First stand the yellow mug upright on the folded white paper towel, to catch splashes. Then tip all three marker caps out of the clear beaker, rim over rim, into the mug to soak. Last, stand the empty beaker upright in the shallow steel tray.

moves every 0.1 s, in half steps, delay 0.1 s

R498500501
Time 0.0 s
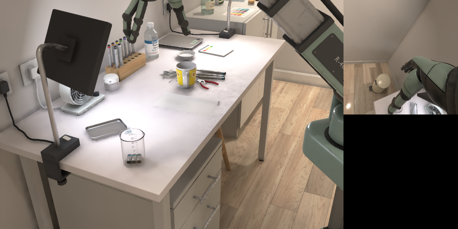C529 R489566445500600500404500471096t515488623i521606624m504606625r487607622e532533459

R500504516
R503512539500502500500
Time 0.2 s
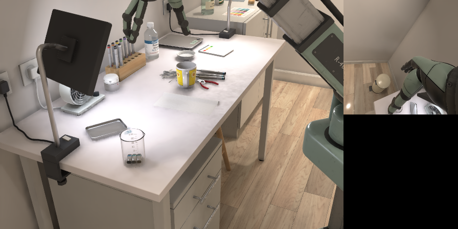C529 R489566445500600500404500471096t515488623i521606624m504606625r487607622e532533459

R507524569
R509532595500504500500
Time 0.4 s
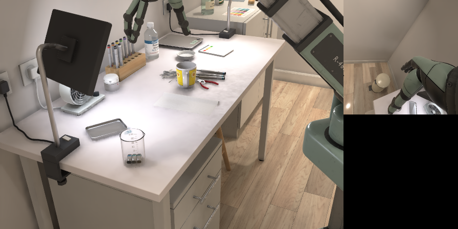C529 R490568449500600500404500471096t515488623i521606624m504606625r487607622e532534461

R513538612500506500500
R514540620
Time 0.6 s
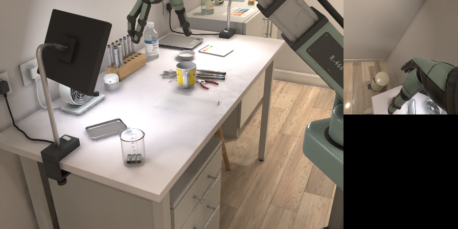C529 R491571458500600500404500472096t515488623i521606624m504606625r487607622e534537467

R512542621502506499500
R511542622502506499500
